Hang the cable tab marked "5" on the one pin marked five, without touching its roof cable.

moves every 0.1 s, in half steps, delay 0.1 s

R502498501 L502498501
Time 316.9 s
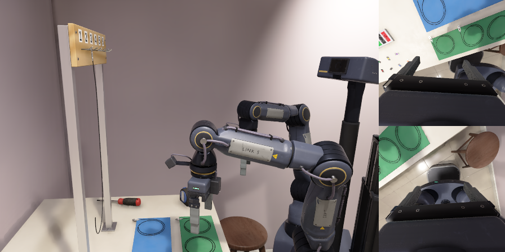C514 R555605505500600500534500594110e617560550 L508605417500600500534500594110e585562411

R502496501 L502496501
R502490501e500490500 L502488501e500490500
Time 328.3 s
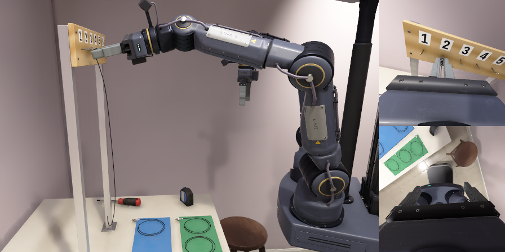C514 R553542522500600500534500594110e623497555 L439498429404525491486482597010e568503412

L508496502502500481500
L508496502502500486500
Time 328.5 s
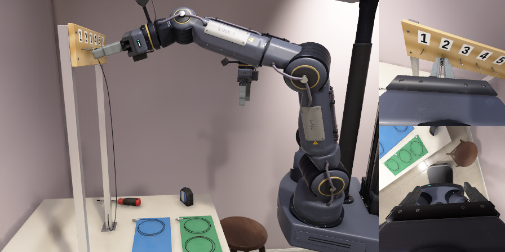C514 R553542522500600500534500594110e623497555 L439498429406532491485482597010e566504413

L505498503501500489500
L506498501500500491500
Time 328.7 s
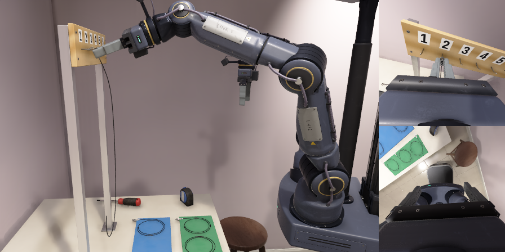C514 R553542522500600500534500594110e623497555 L440498429407536491484483597010e564505413

L508496502501500494500
L511494501
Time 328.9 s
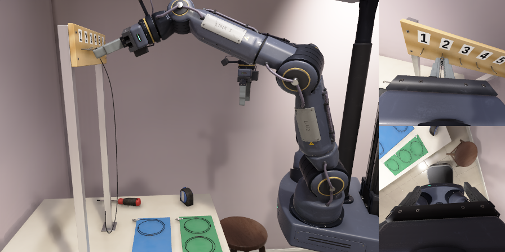C514 R553542522500600500534500594110e623497555 L440498429409541492483483597010e562505414

L513492501
L514490502
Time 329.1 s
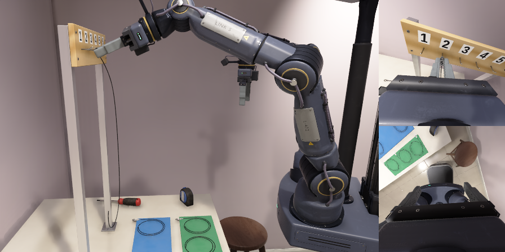C514 R553542522500600500534500594110e623497555 L441498429410542492483483597010e562505414

L517490506
L519488511
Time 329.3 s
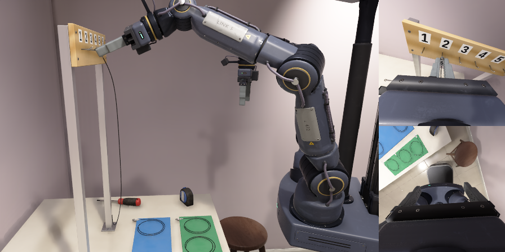C514 R553542522500600500534500594110e623497555 L442497430409542492483483597010e563505414

L520486529
L517486550
